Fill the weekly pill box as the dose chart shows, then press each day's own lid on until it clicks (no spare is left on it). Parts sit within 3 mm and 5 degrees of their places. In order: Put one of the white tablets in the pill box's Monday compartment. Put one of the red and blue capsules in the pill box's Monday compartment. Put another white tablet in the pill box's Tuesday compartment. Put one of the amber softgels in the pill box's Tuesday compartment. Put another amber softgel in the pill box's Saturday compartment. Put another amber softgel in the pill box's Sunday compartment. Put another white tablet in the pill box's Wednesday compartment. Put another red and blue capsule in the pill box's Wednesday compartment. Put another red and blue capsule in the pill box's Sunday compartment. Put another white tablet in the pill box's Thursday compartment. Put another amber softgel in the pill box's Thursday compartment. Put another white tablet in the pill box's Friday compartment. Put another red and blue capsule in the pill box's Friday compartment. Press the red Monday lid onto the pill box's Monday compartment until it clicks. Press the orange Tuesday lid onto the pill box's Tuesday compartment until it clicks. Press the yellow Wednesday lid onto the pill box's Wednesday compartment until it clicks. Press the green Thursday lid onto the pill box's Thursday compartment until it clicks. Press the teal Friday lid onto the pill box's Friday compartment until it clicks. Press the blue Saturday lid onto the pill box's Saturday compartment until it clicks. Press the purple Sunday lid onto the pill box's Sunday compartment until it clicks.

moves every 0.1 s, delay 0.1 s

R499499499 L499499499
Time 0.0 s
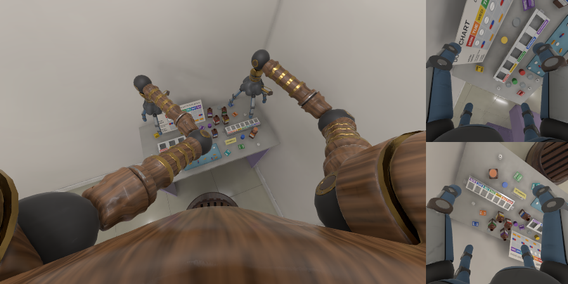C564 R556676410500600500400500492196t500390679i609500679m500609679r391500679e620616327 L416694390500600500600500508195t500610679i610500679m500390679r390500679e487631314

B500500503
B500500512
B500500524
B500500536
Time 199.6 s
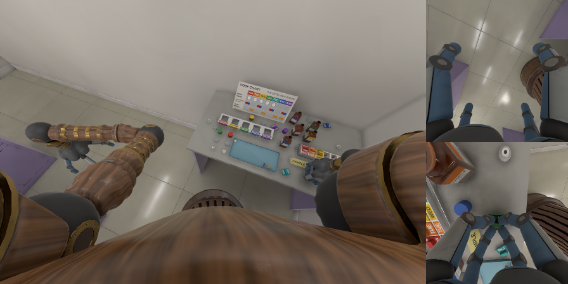C563 R639700297500600500405500469019t500480678i518499678m499518678r482501678e672549242 L331693322500600500567500574195t500610679i610500679m500390679r390500679e434636324

R499486499
hold
Ri492502496m502492496r507498497
R499499499
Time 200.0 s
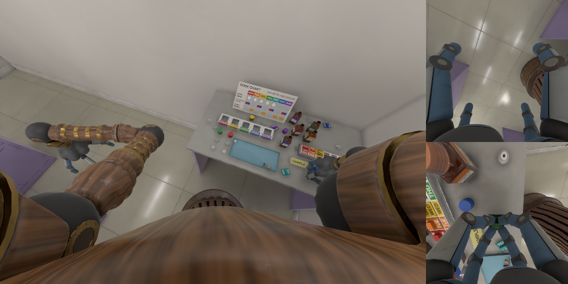C563 R639695297500600500405500469019t500480678i518499678m499518678r482501678e671543241 L331693322500600500567500574195t500610679i610500679m500390679r390500679e434636324

hold
R500498500500501500500
R505495505500507500500
R512490511500515500500m503492496r507497496
R521484519500524500500
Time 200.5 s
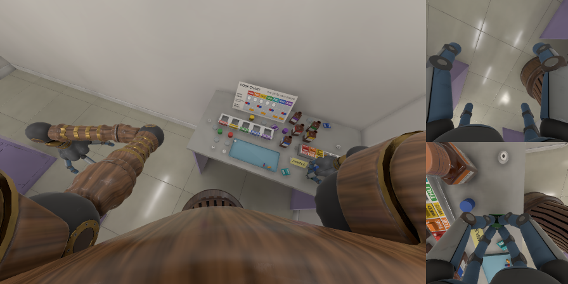C563 R640694298500600500404500473019t500480678i518499678m499518678r482501678e671542242 L331693322500600500567500574195t500610679i610500679m500390679r390500679e434636324

R529480526500532500500
R533479530500538500500
R535483531500541500500
R536494532500542499500
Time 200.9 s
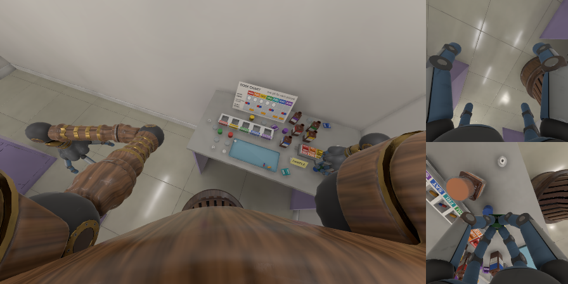C563 R651687309500600499402500519019t500480678i518499678m500518678r482501678e670539242 L331693322500600500567500574195t500610679i610500679m500390679r390500679e434636324

R536505533500541499500e505520515
R534512532501540499500e504524521
R531515529501537499500t500506497m504492496r506496497e503523521
R523514521500527499500e503523517
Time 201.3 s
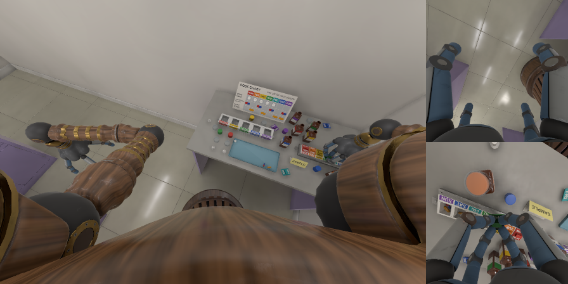C563 R667687324499600499433500574019t500480678i518499678m500518678r482501678e672546247 L331692322500600500567500574195t500610679i610500679m500390679r390500679e434636324

R515511513500517499500e502517511
R506509505501509499500e501512507
R501508500e500506506
R500504499e500503505
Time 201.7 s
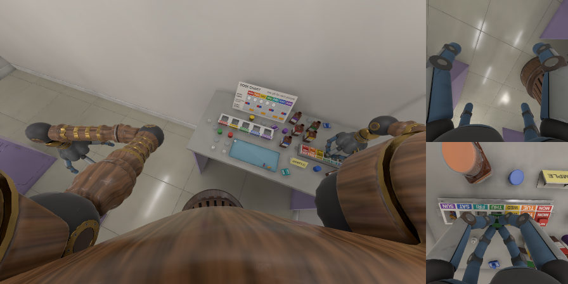C563 R674694330499600499458501591019t500480678i518499678m500518678r482500678e672554252 L331693322500600500567500574195t500610679i610500679m500390679r390500679e434636324

R499504499e500504503
R499502499e500503503
Re500503503
R499499499
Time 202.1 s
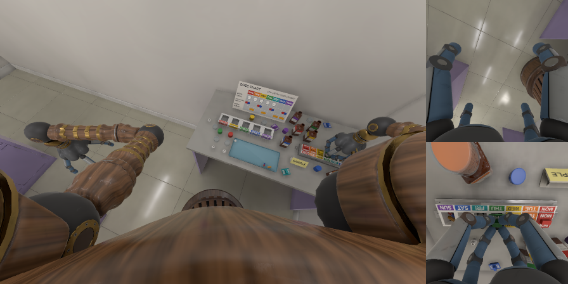C563 R675695330500600500458500591019t500480678i518499678m500518678r482500678e672554253 L331692322500600500567500574195t500610679i610500679m500390679r390500679e434636324

Ri491502495r506496497
hold
hold
R499503499
R499506498500499500500
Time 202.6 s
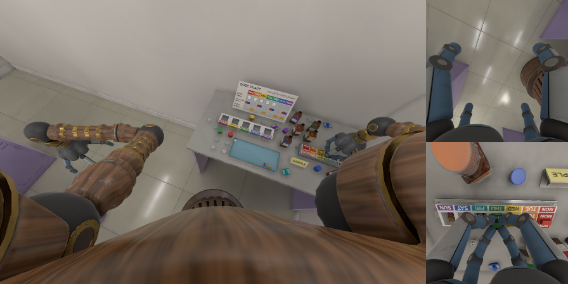C563 R675695331500600500458500591019t500480678i518499678m500518678r482500678e672554253 L331692322500600500567500574195t500610679i610500679m500390679r390500679e434636324

R499506498
R500505499
R499507499
R499511499
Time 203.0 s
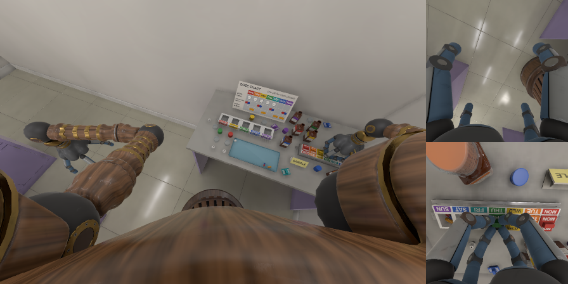C563 R675698330500600499457500590019t500480678i518499678m500518678r482500678e673557253 L331692322500600500567500574195t500610679i610500679m500390679r390500679e434636324

R499515499
R499518499i491501496m500492496r508500496
R499519499
R499518499
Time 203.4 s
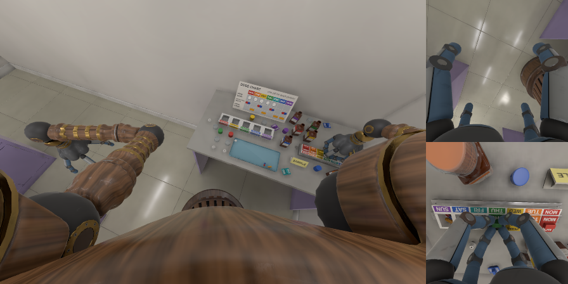C563 R676698331501600499457501590018t500480677i518499677m500518677r482500677e674558255 L332692323500600500567500574195t500610679i610500679m500390679r390500679e435636325

R499512499
R499506499
R499500499
R499495499
